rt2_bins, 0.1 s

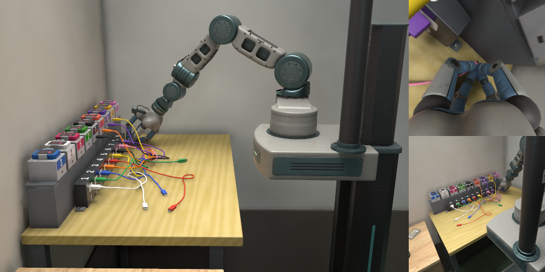R 620 -312 24, 67 -14 -73, -5 -99 14, 7, tips 0 -16 158, 9 0 157, 0 10 158, -10 0 158. Base. Camera 267 1257 479, 5 -96 -27, -100 -5 0

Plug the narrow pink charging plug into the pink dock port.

0 128 128 132 128 127 128 255 128 128 128 128 128 129 128 128 129 127 128 129 128 128 128
